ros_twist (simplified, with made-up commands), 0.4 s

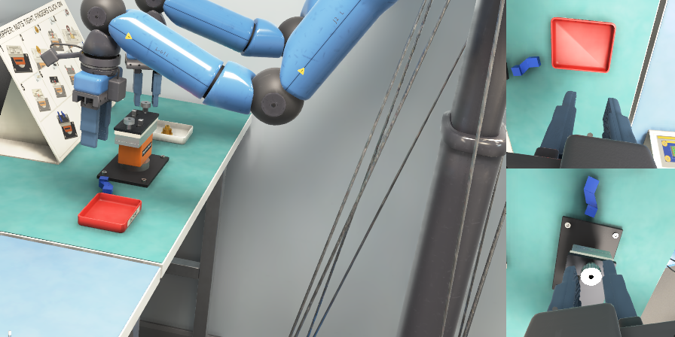R 559 -54 1002, 0 0 -100, -92 -39 0, 27. L 560 249 1026, 3 0 -100, 10 100 1, 32. Base. Camera 120 1462 1541, 11 -91 -39, -98 -17 12

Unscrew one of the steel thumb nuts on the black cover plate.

right_twist: {linear: {x: 0.001, y: 0.000, z: -0.002}, angular: {x: -0.01, y: 0.01, z: -1.14}}
right_gripper: {position: 0.027}
left_twist: {linear: {x: 0.000, y: 0.000, z: 0.000}, angular: {x: 0.00, y: 0.00, z: 0.00}}
left_gripper: {position: 0.032}
cmd_vel: {linear: {x: 0.000, y: 0.000}, angular: {z: 0.000}}
